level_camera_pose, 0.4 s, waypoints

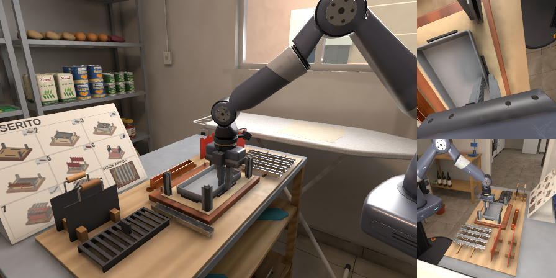R 45 370 686, 0 100 1, 81 1 -59, 14. Base. Camera 427, 0 31 95, 100 1 0
R511592421500600501581501441014 B500500500

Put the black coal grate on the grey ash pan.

R510583422499600501574501433014
